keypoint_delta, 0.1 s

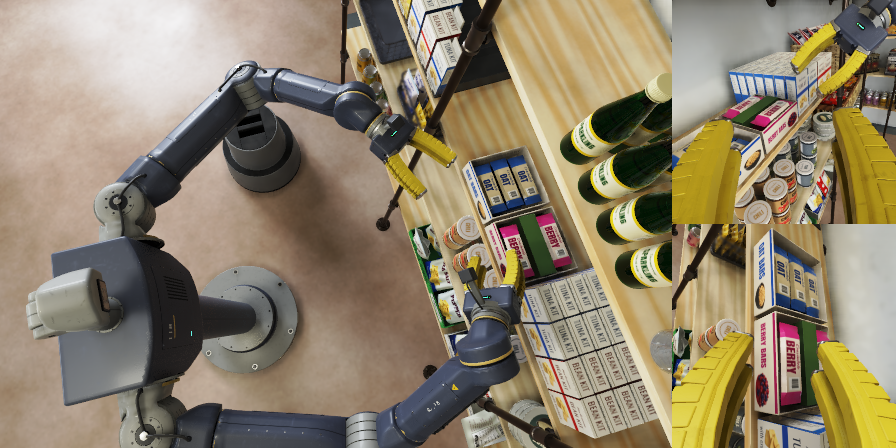R 337 845 118, 35 55 76, 78 -61 9, 52. L 215 821 295, 73 6 -68, -68 0 -73, 79. Camera 992, 0 97 23, 100 0 0

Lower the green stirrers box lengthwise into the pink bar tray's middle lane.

R459497481475518497520484503 L500500500503500503497500497
